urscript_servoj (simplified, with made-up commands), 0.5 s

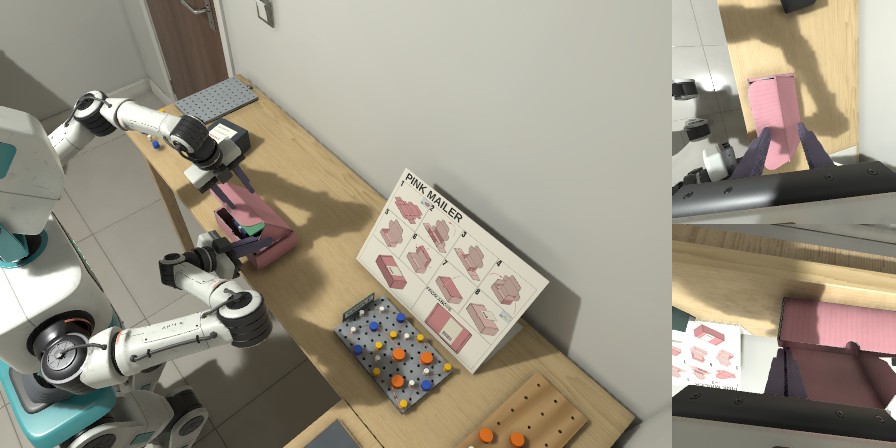R joints 99 29 -119 131 -166 92 117, 529 -107 88, 93 0 -37, 1 100 2, 2. L joints 109 6 -84 76 -89 96 -20, 522 -23 198, 30 -1 -96, 96 -1 30, 51. Torso joints 301. Base. Camera 187 -803 1125, 39 47 -79, 77 -64 0
right: servoj([1.7240, 0.5095, -2.0802, 2.2825, -2.8997, 1.6007, 2.0499])
right: rq_move(251)
left: servoj([1.9053, 0.1031, -1.4745, 1.3292, -1.5565, 1.6672, -0.3503])
left: rq_move(154)
set_torso([0.301])
set_base([0.000, 0.000, 0.0000])

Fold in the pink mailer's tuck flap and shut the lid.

right: servoj([1.7305, 0.5122, -2.0680, 2.2736, -2.8641, 1.5883, 2.0362])
right: rq_move(255)
left: servoj([1.8188, 0.1152, -1.5466, 1.3763, -1.6497, 1.5720, -0.3146])
left: rq_move(192)
set_base([0.000, 0.000, -0.0001])
